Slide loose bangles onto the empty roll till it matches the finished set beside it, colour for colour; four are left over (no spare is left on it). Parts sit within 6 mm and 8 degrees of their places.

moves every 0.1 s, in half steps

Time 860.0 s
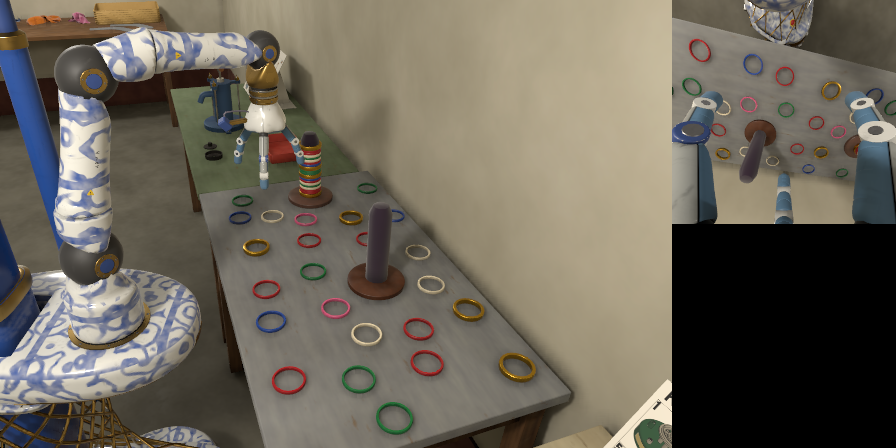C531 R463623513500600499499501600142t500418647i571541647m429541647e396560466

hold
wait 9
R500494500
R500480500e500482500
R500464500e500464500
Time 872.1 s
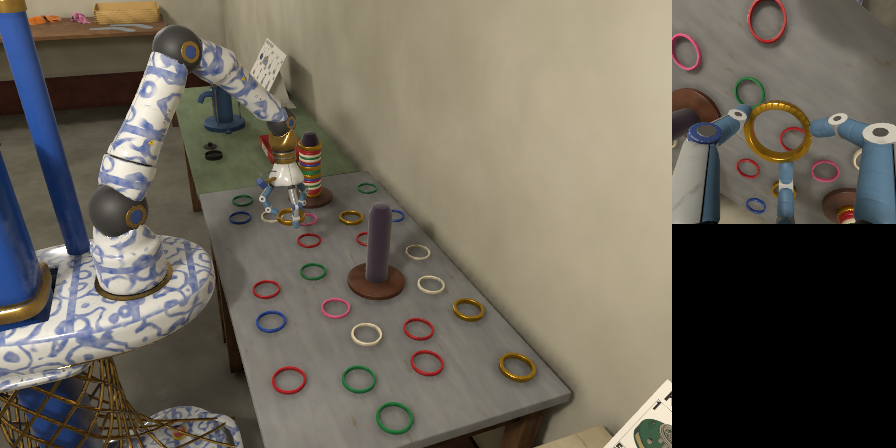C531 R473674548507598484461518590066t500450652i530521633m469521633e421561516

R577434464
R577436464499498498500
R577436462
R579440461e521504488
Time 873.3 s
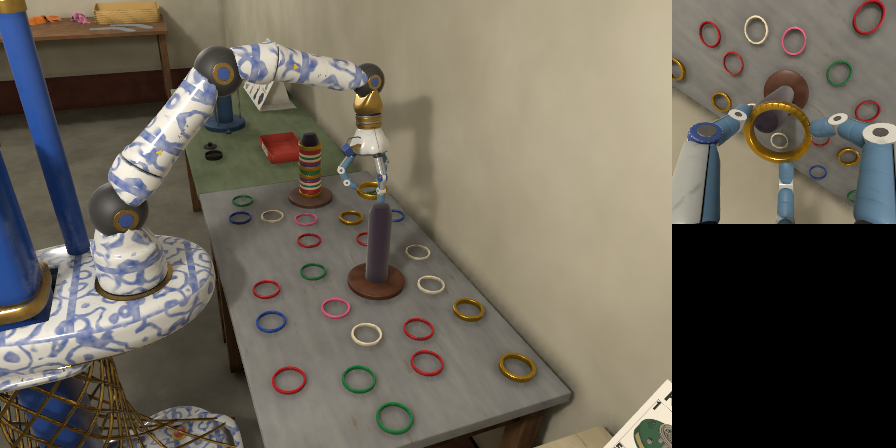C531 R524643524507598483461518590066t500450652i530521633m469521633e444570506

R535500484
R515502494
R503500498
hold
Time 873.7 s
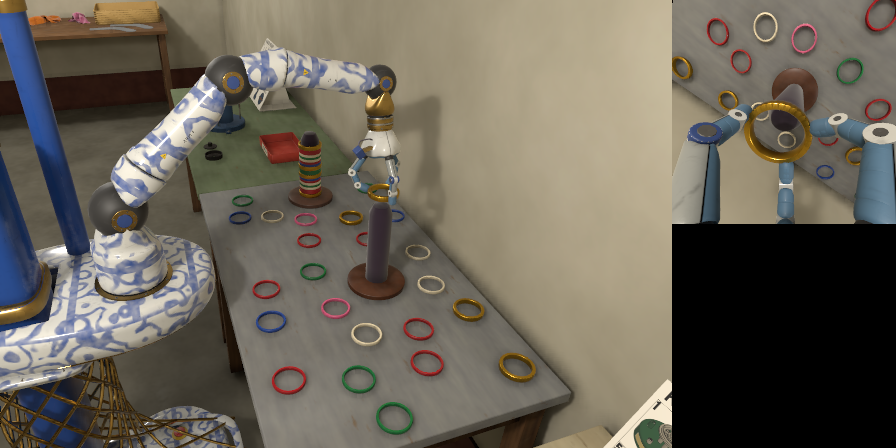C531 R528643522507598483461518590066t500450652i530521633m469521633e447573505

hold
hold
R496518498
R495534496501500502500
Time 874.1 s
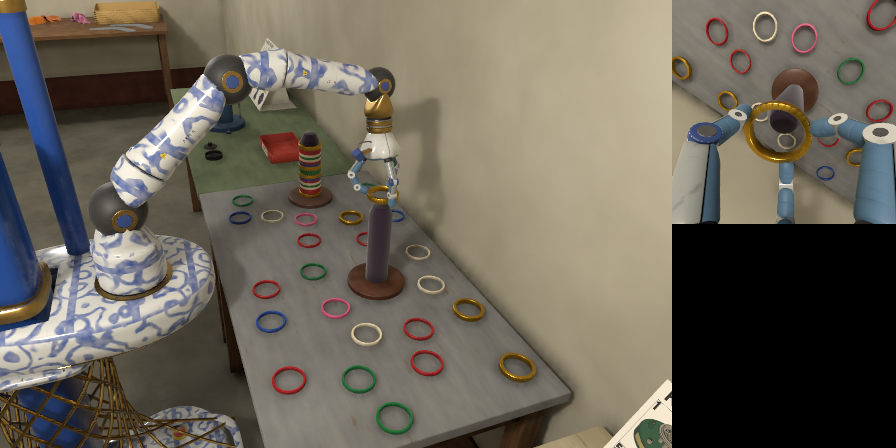C531 R528645521507598483461518590066t500450652i530521633m469521633e447572505

R496544498
R499544498501500502500
R500546500
R500548500
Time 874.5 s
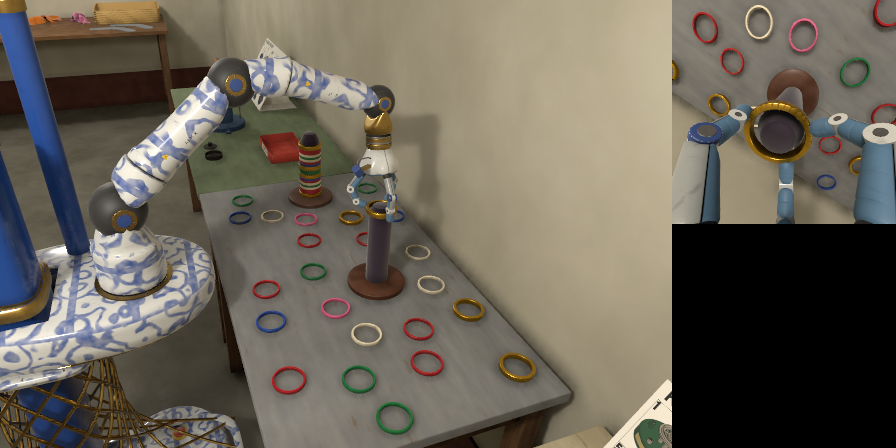C531 R527655521506598483460518590066t500450652i530521633m469521633e448574506

R500556500
R500562500
R500552500
R500534500
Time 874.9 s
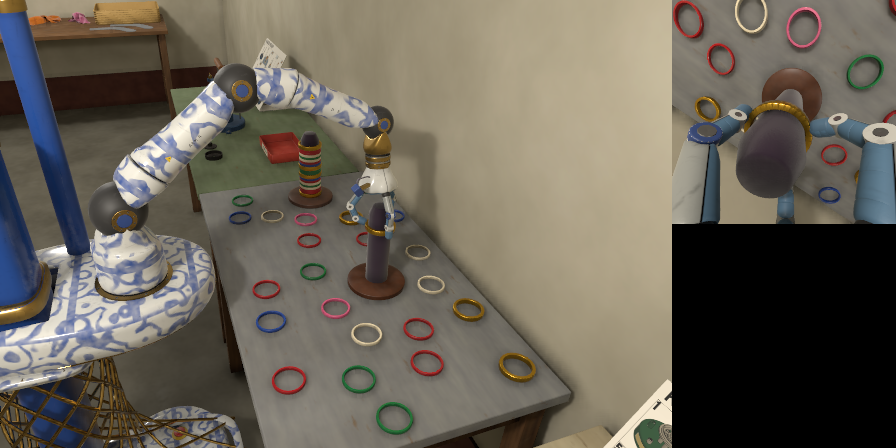C531 R528666521506598484460518590066t500450652i530521633m469521633e451577507

R500518500
hold
hold
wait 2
R500498500t500506499i498496499m502496499
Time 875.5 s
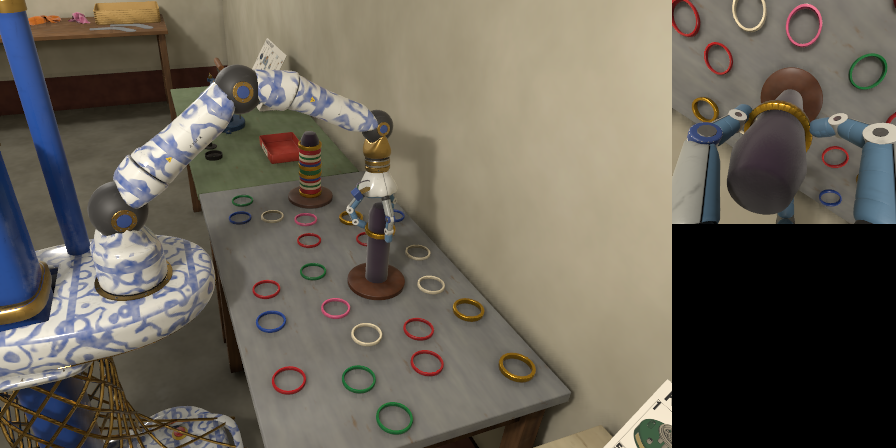C531 R528668521506598484460517590066t500450652i530521633m469521633e451578507

R500496500t500502500i499499500m501498500
R500492500t500500501i500500501m500500501
R499488498t500500501i501501502m499501502
R499478498t500499500i502501503m498501503
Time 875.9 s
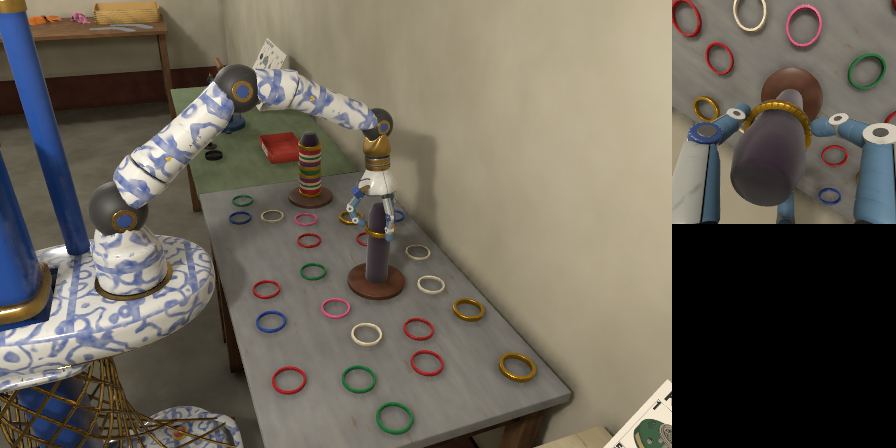C531 R528667521506598484460517590070t500448652i531522635m468522635e451577507

R499462498501500502500t500498500i503501503m497501503
R500440500t500493499i506503508m494503508e487486498
R500422500t500490498i510504510m491504510
R498416501t500491496i512504507m489504507
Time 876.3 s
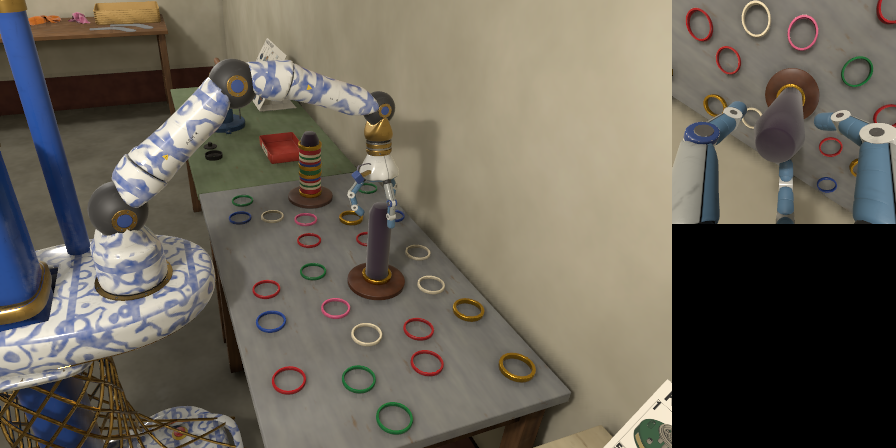C531 R528655521506599484460517590085t500441651i538526643m461526643e448574506

R499420498t500495496i510502503m491503503
R500436500m495501501
R500458500t500501498
R500480500t500502499
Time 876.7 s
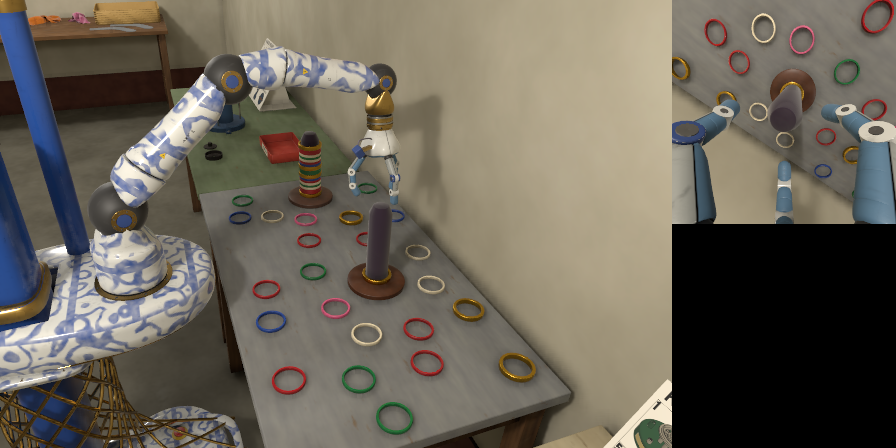C531 R527641521506599484460517590099t500437647i548528646m452528646e447572505

Rt500503499
Rt500504500
Rt500504500
R496500498t500504500i497498500m502498500
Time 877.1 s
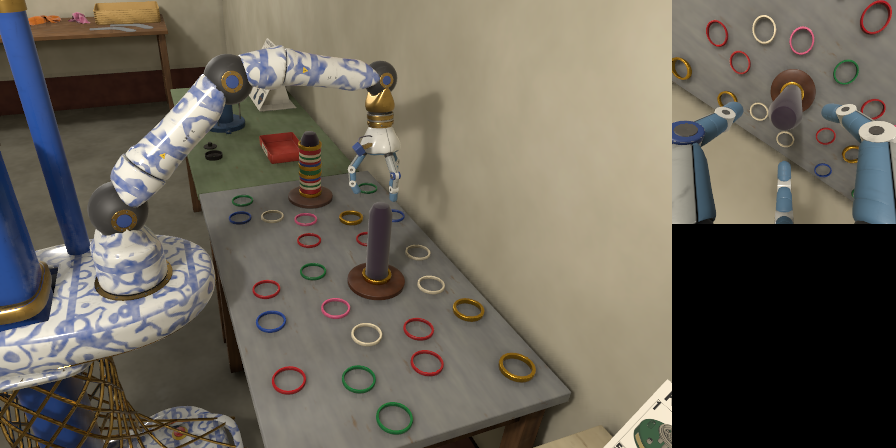C531 R527641521506599484460517590097t500442647i548528646m452528647e447572505

R475504496t500509500i492495500m507495500
R451508496t500512500i489494498m510494499
R427520494t500510500i489494495m511494496
R412534492t500510496i490494491m511494491
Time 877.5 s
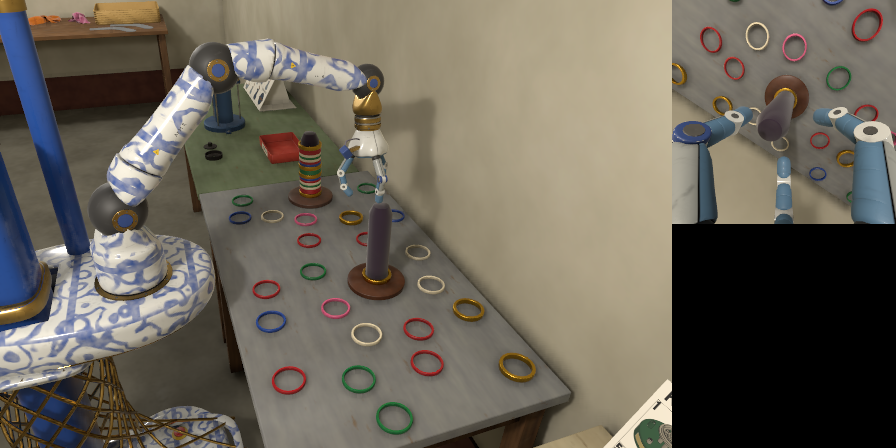C531 R518643520506599484460517590073t500453647i537522644m462522645e439565503

R407544492t500510492m511494488
R410550493500500500500t500511488i496498494m504498494
R413556491t500507493i496498495m503498495
R413560491498500501500t500502497
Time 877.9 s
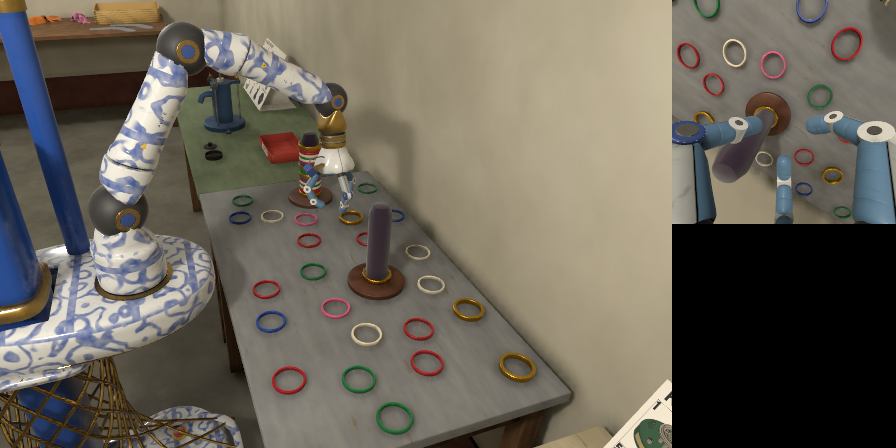C531 R499654518507599484460517590051t500466636i529517635m471517635e427556500

R416562491
R419564492498502501500t500501498m500500499
R422566493m500500499
R423570494500500500500t500502501i496497498m504498498e479498512
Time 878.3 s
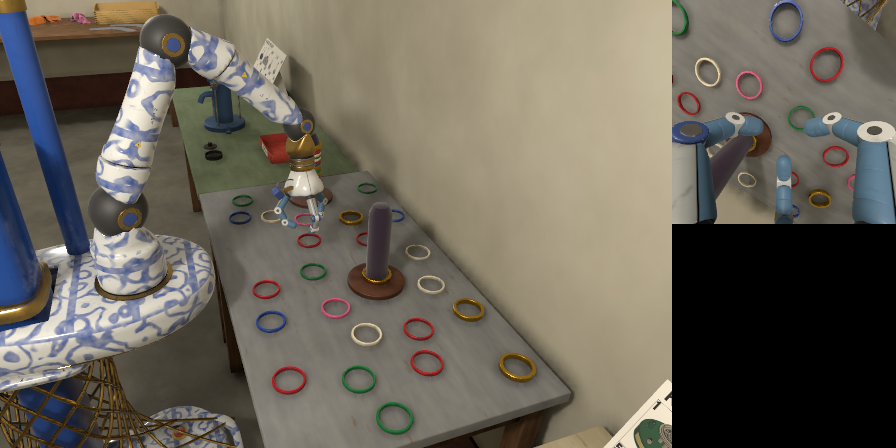C531 R482667517507598484461518590048t500467634i527516633m473516633e421553499

R424572493t500499501i500500499m499500500e486502520
R426574492t500501499m499501501e494506522
R430576492m498501501e505512527
R436578494500500500500t500501498e511518538
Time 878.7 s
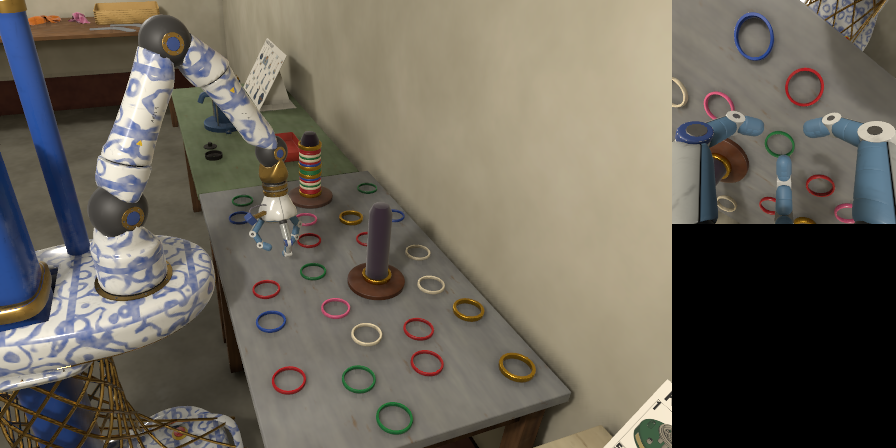C531 R466683515507598484461518590047t500468634i527516632m473516633e420555504

R446574495e515524542
R459566496e518528543
R476550498500500500500e517526534
R487532498e515518521
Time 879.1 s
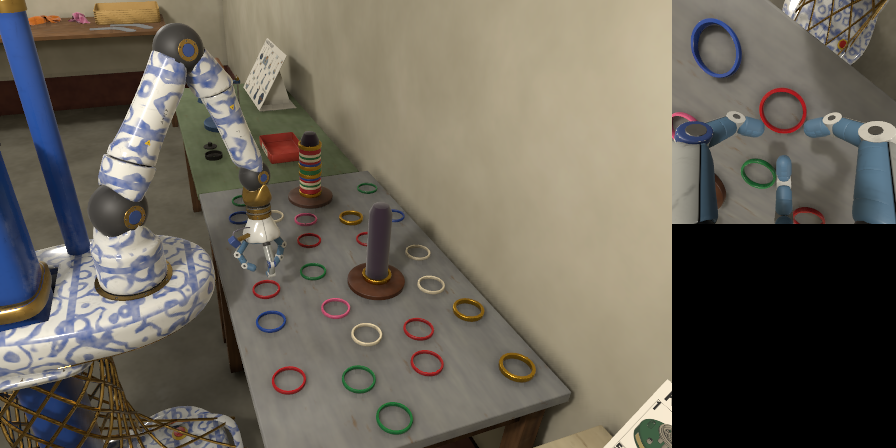C531 R457697514507598483461518590047t500468633i527516632m472516633e423560513

R496516500500500500500
hold
hold
R500498500
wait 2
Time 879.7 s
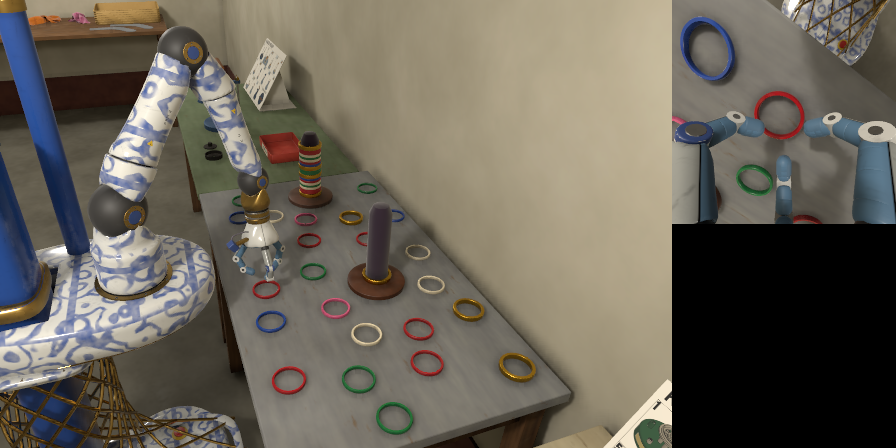C531 R456699514507598483461518590047t500468633i527516632m472516633e424561514

Rt500476509
hold
Rt500478507
Rt500489503
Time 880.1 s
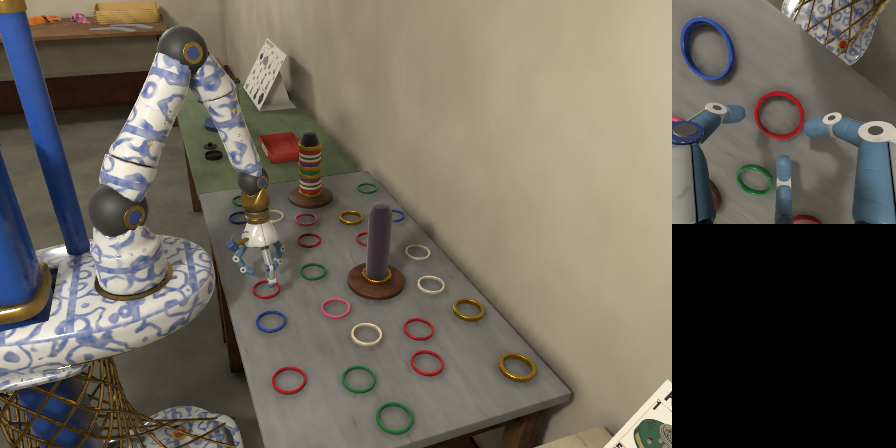C531 R456699514507598483461518590064t500443642i527516632m472516633e424561514

Rt500494502
Rt500496502
Rt500494502
Rt500492502
hold
Rt500497501
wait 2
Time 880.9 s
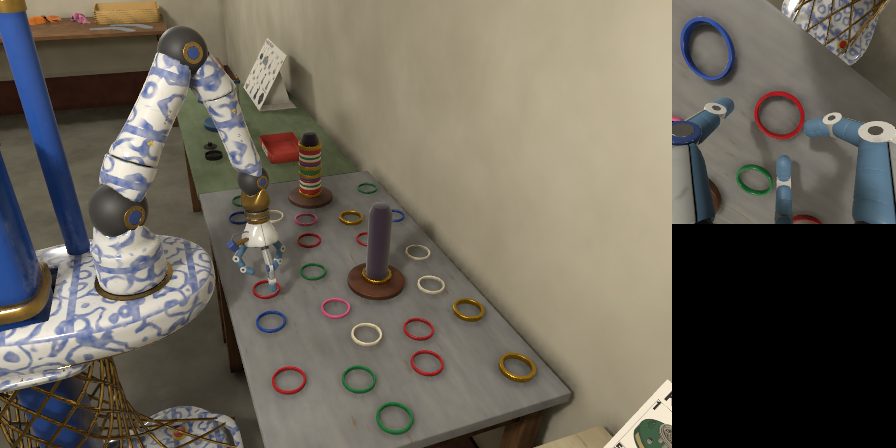C531 R456699514507598483461518590072t500431647i527516632m472516633e424561514

R498516501
R495530503
R497536502t500499500
R498532501
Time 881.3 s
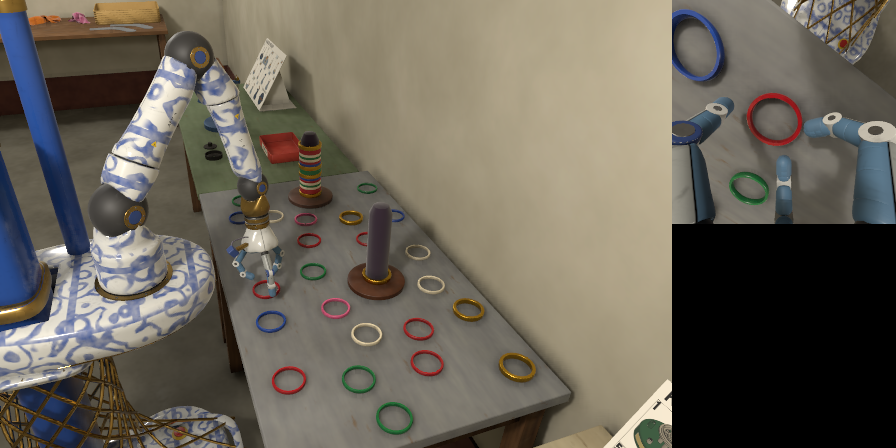C531 R456704515507598483461518590073t500430647i527516632m472516633e426565518

R500524500
R500516500
hold
hold
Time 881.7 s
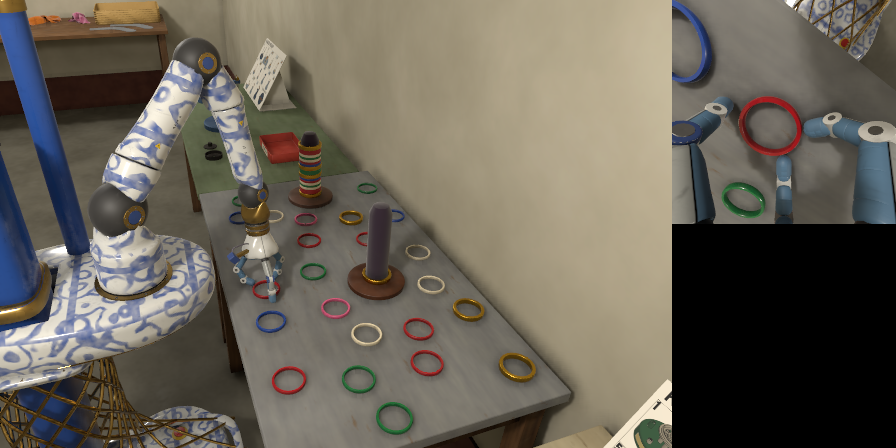C531 R456708515507598483461518590073t500430647i527516632m472516633e429568521

hold
R500500500t500517502
hold
Rt500516501
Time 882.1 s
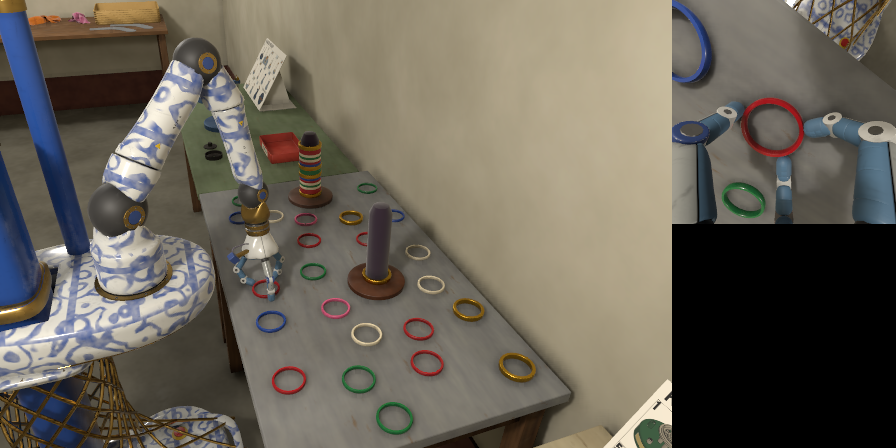C531 R456708515507598483461518590064t500443648i527516632m472516633e429568521

Rt500516500
Rt500516500
Rt500515499
Ri499498500
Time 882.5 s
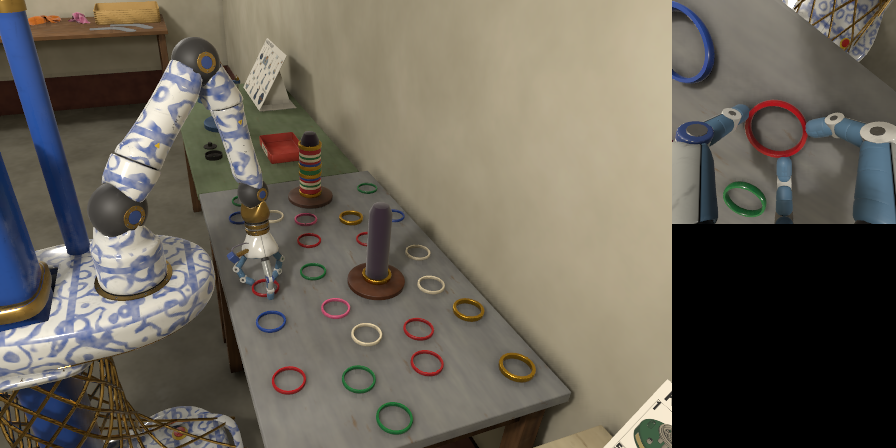C531 R456707514508598483461519590062t500449649i528518633m472517633e428568521

Rt500511500m501499500
hold
Ri498497499
Rt500510499i497497499m502499499
hold
R501500502
R505482501
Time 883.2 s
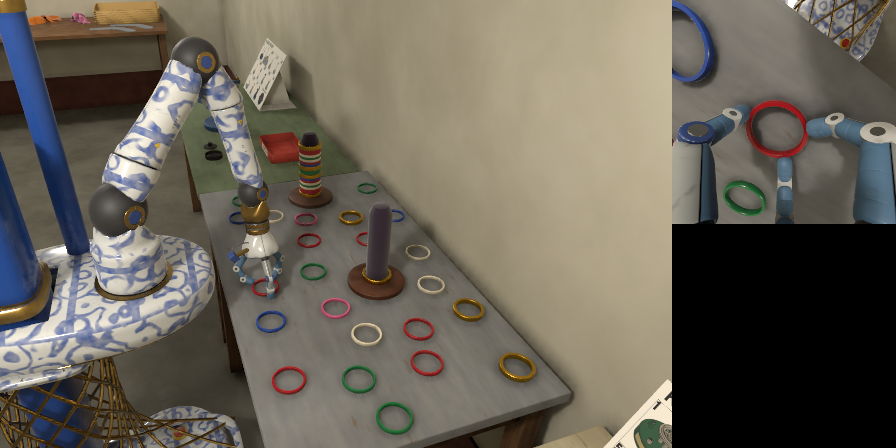C531 R456707515508598483461519590062t500450649i528519633m472518633e428568521

R514458501
R531430501
R546412503501500502500t500509499m504497498
R557406506t500510499
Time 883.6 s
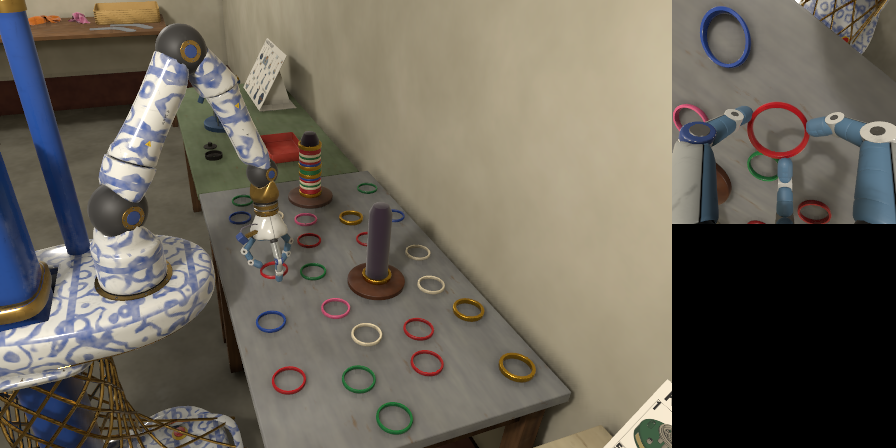C531 R463692515507598484461518590062t500452649i529518633m470519633e424560511

R563406505503500501500t500510499i496498498
R569408506i495498498m505496498
R573410506
R576414507
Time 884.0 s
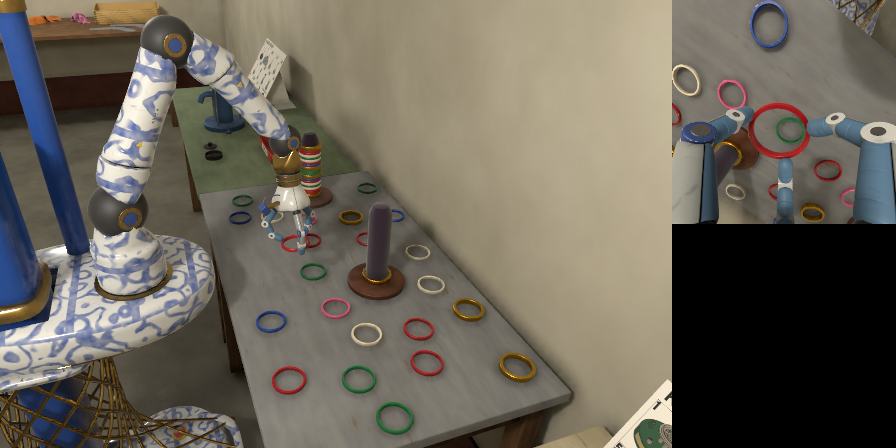C531 R478673517507599485461516590062t500453649i529519633m470519633e421554500

R578416507501500502500
R580418506
R583422507
R587426509502500499500
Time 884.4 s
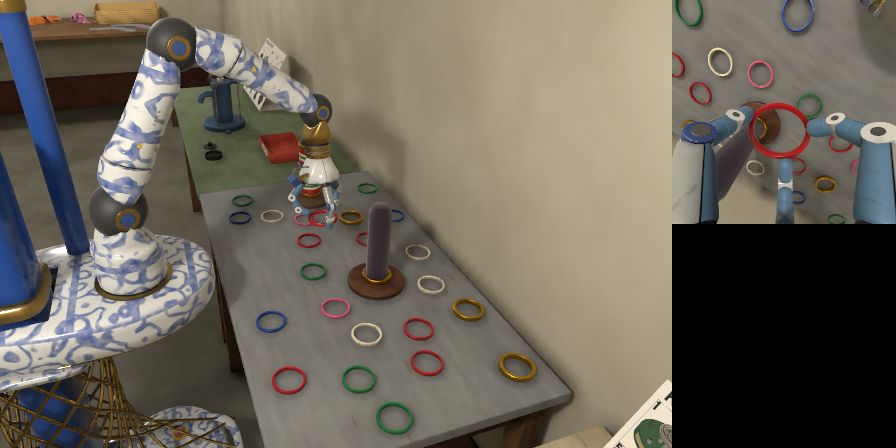C531 R495656518506599486461516591062t500453649i529519633m470519633e425555498

R591430509e539524514
R597440508
R599450511503498501500
R598468510
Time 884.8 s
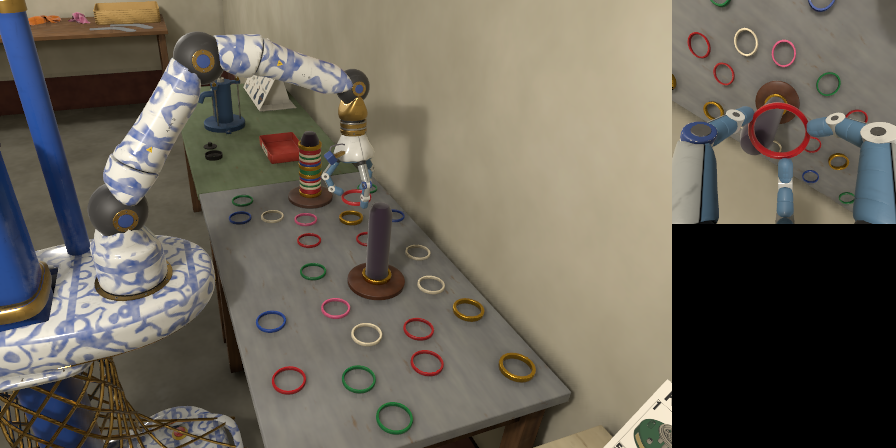C531 R515644520505599487460514591062t500453649i529519633m470519633e435561501

R590486507
R567502507
R541510506
R520508502
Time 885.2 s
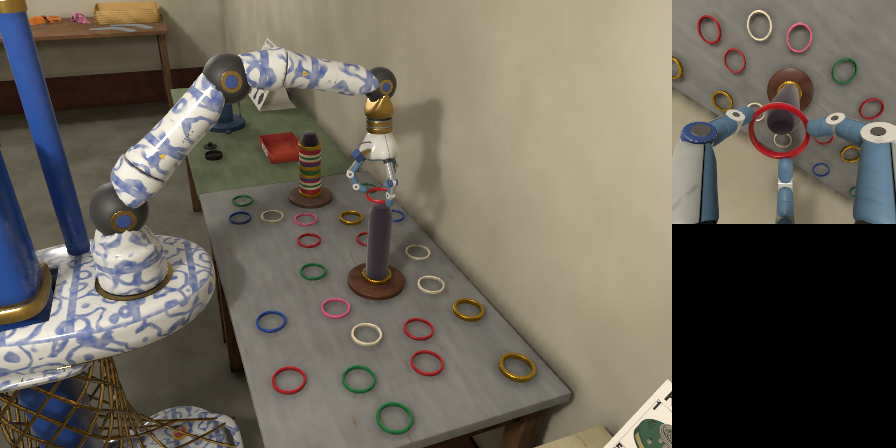C531 R527644521505599487460514591062t500453649i529519633m470519633e447571503

hold
hold
hold
hold
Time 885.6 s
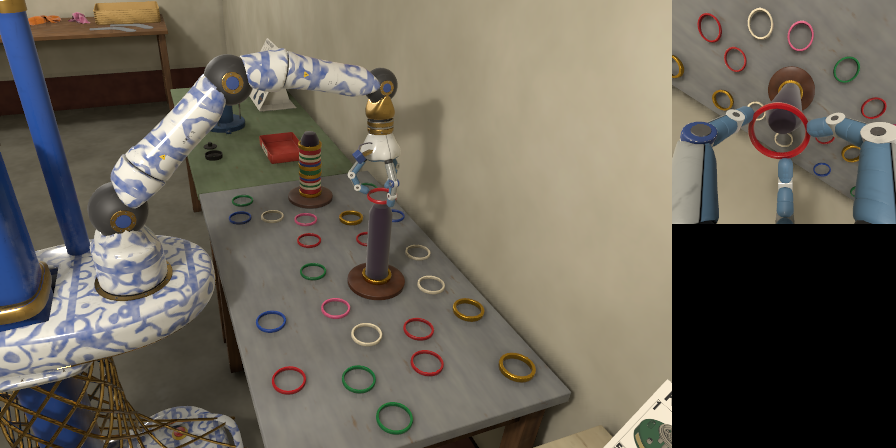C531 R528644521506599487460514591062t500453649i529519633m470519633e448572503

R500516500
R501534497501500502500
R501542497502500503500
R500542500
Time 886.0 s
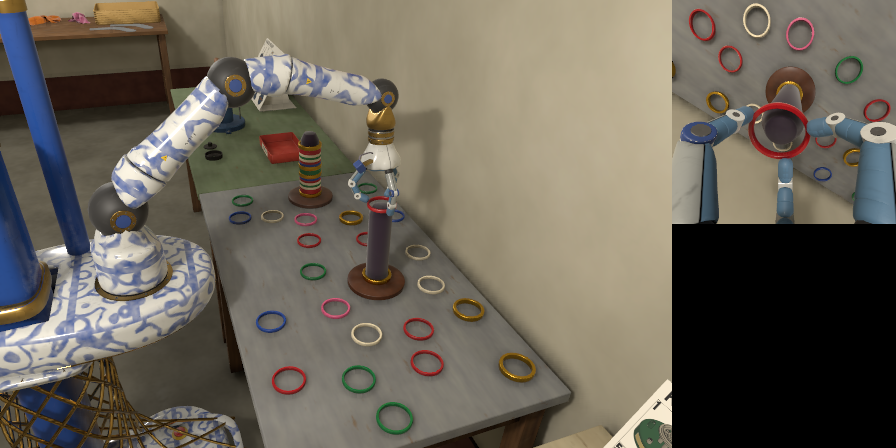C531 R528651521504599488460513591062t500453649i529519633m470519633e449573503

R500544500
R500550500
R500556500
R500560500
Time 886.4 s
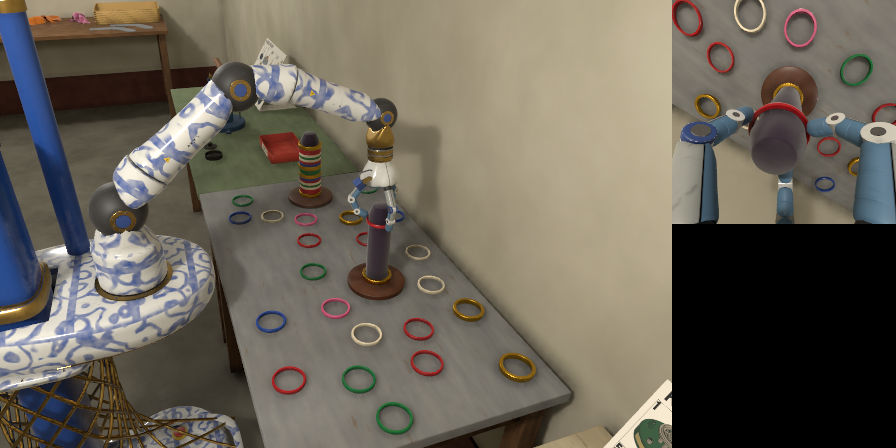C531 R528662521504599488460512591062t500453649i529519633m470519633e451576504

R500550500
R500532500
R500514500
hold
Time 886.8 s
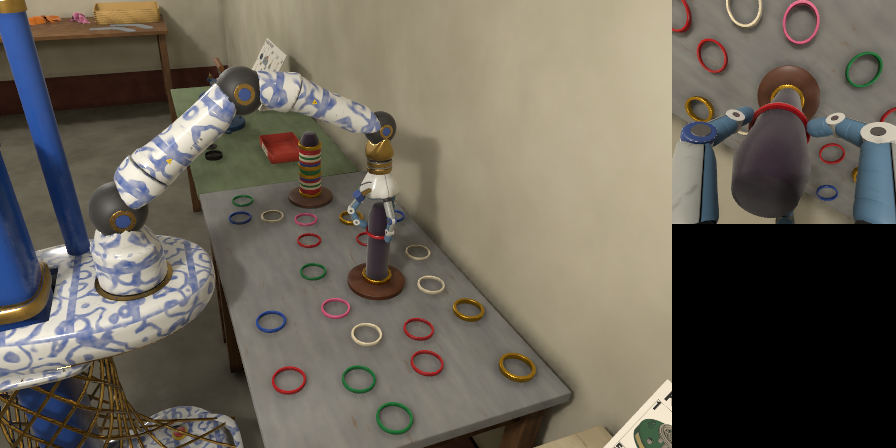C531 R528668521504599488460513591062t500453649i529519633m470519633e452578505

R500500500
hold
Rt500506499i496498498m504497498
R500498500t500502500i499499500m501499500
R500496500t500499500i500500501m500500501
R500494500t500499500i501501502m499501502
R500490500t500498501i502501503m498501503
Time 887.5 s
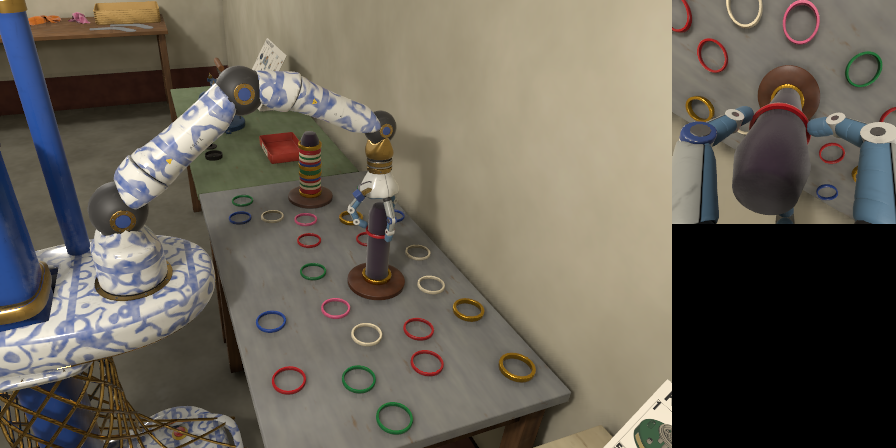C531 R528668521504599488460512591063t500452649i529519634m469520634e452578505

R499478498t500496501i503502504m497502504
R499462498t500490499i507503509m493503509
R500438500t500489498i511504510m490504510
R500420500i512505507m489504507e486484499
